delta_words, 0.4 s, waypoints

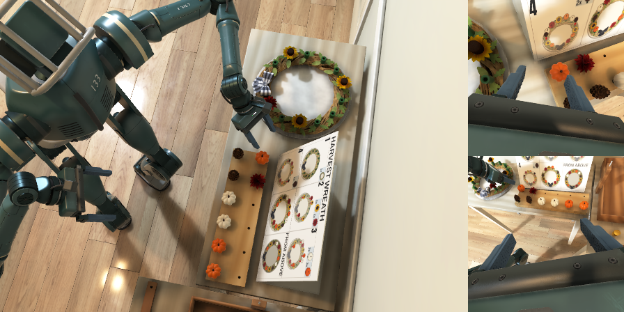R -341 1210 363, 75 65 12, 18 -3 -98, 110. L 66 1436 619, 43 81 -40, -68 -1 -73, 66. Base. Camera 2336, -2 93 36, 100 2 0

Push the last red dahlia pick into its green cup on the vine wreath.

R right 0 L left 19 down 17 near 119 cw 18 tipright 1
